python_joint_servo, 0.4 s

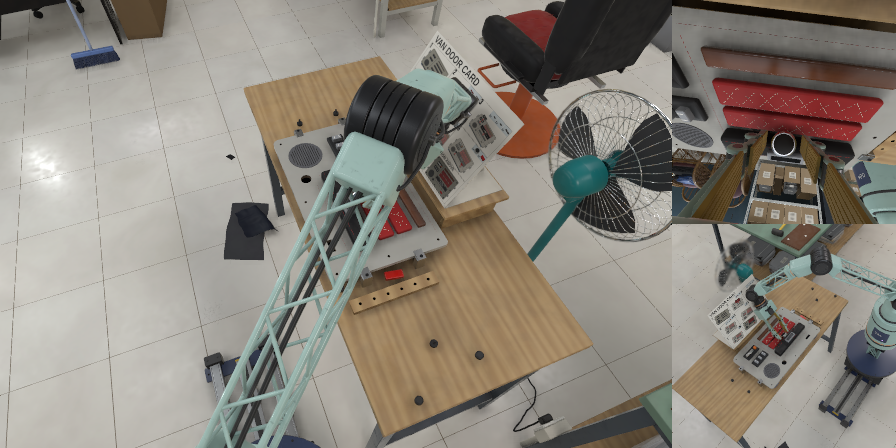R joints 51 54 72 24 86 31, 637 -534 99, 2 63 -78, -100 2 -1, 65. Torso joints 30. Base. Camera -38 -177 1036, 53 -21 -82, -36 -93 0
arm.servo_j([0.893, 0.943, 1.259, 0.421, 1.499, 0.544])
arm.gripper.move(0.065)
torso.move(0.030)
base.move(0.000, 0.000, 0.000)

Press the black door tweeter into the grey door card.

arm.servo_j([0.893, 0.943, 1.260, 0.421, 1.499, 0.543])
arm.gripper.move(0.035)
